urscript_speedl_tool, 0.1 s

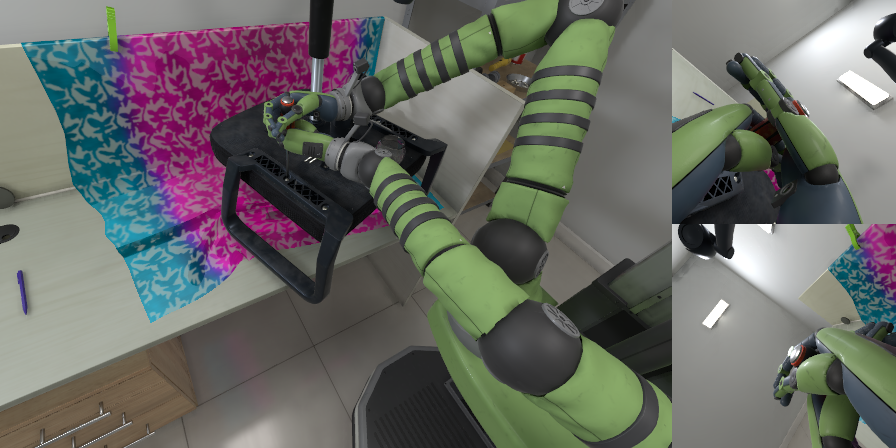R -63 334 494, -34 5 -94, -94 -1 34, 0, tips 16 48 146, 23 56 141, 5 41 142. L -73 372 631, -44 0 90, 90 0 44, 0, tips 15 -43 146, 20 -51 142, 5 -32 137. Camera 785, 8 76 65, 99 -11 0

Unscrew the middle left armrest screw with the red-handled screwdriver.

speedl(in_tool([-0.001, -0.028, -0.011, 0.36, -0.02, 0.00]), a=5) # right
rq_move(255) # right
set_thumb([0.000, 0.000, 0.000]) # right
set_index([0.000, 0.000, 0.000]) # right
set_middle([0.000, 0.000, 0.000]) # right
speedl(in_tool([-0.001, -0.026, 0.012, 0.34, -0.02, 0.01]), a=5) # left
rq_move(255) # left
set_thumb([0.000, 0.000, 0.000]) # left
set_index([0.000, 0.000, 0.000]) # left
set_middle([0.000, 0.000, 0.000]) # left
